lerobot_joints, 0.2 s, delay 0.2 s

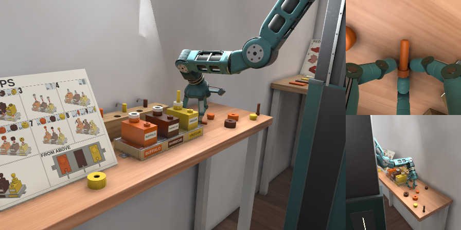R joints 63 21 65 -39 -93 -80, 198 -387 14, 0 0 -100, 95 30 0, 22, tips 0 -21 151, 17 10 151, -15 8 151. Torso joints 813. Base. Camera 854 586 397, -47 -83 -30, -87 48 4
{"j1.pos": 63.1, "j2.pos": 20.6, "j3.pos": 64.8, "j4.pos": -39.4, "j5.pos": -92.8, "j6.pos": -79.9, "grip.pos": 15, "thumb_x.pos": 0.0, "thumb_y.pos": -20.7, "thumb_z.pos": 151.0, "index_x.pos": 17.3, "index_y.pos": 10.0, "index_z.pos": 151.1, "middle_x.pos": -14.7, "middle_y.pos": 8.5, "middle_z.pos": 150.8, "t1.pos": 813.4, "forward.pos": 0.0, "left.pos": 0.0, "turn_left.pos": 0.0}

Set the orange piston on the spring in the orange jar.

{"j1.pos": 63.1, "j2.pos": 20.5, "j3.pos": 65.5, "j4.pos": -39.5, "j5.pos": -93.2, "j6.pos": -80.2, "grip.pos": 17, "thumb_x.pos": 0.0, "thumb_y.pos": -20.9, "thumb_z.pos": 151.3, "index_x.pos": 18.2, "index_y.pos": 10.3, "index_z.pos": 151.2, "middle_x.pos": -18.3, "middle_y.pos": 10.5, "middle_z.pos": 151.8, "t1.pos": 813.4, "forward.pos": 0.0, "left.pos": 0.0, "turn_left.pos": 0.0}
